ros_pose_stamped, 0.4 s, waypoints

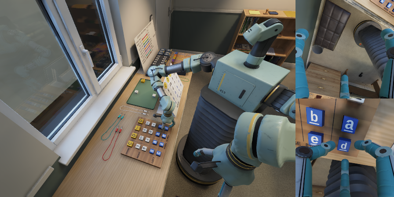R 355 -229 874, 1 0 -100, -96 -28 -1, 44, tips 0 -30 147, 26 15 147, -26 15 147. L 560 209 1352, 0 0 -100, 0 -100 0, 142, tips 0 82 147, 71 -41 147, -71 -41 147. Base. Camera 776 196 1820, -37 -58 -73, -81 59 -6
right_pose: {position: {x: 0.3550, y: -0.2293, z: 0.8737}, orientation: {x: -0.801, y: 0.599, z: -0.007, w: 0.003}}
right_gripper: {position: 0.0439}
right_thumb: {thumb_x: 0.0000, thumb_y: -0.0296, thumb_z: 0.1465}
right_index: {index_x: 0.0264, index_y: 0.0150, index_z: 0.1471}
right_middle: {middle_x: -0.0256, middle_y: 0.0155, middle_z: 0.1470}
left_pose: {position: {x: 0.5597, y: 0.2088, z: 1.3518}, orientation: {x: -1.000, y: 0.000, z: 0.001, w: 0.000}}
left_gripper: {position: 0.1421}
left_thumb: {thumb_x: 0.0000, thumb_y: 0.0820, thumb_z: 0.1466}
left_index: {index_x: 0.0711, index_y: -0.0411, index_z: 0.1465}
left_middle: {middle_x: -0.0711, middle_y: -0.0411, middle_z: 0.1465}
base: {forward: 0.0000, left: 0.0000, turn_left: 0.000}

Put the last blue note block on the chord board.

right_pose: {position: {x: 0.3623, y: -0.2625, z: 0.9553}, orientation: {x: -0.760, y: 0.650, z: -0.002, w: -0.001}}
right_thumb: {thumb_x: 0.0000, thumb_y: -0.0291, thumb_z: 0.1465}
right_index: {index_x: 0.0264, index_y: 0.0149, index_z: 0.1461}
right_middle: {middle_x: -0.0250, middle_y: 0.0153, middle_z: 0.1470}
left_pose: {position: {x: 0.5597, y: 0.2093, z: 1.3518}, orientation: {x: -1.000, y: 0.000, z: 0.000, w: 0.000}}
base: {forward: 0.0000, left: 0.0001, turn_left: 0.000}
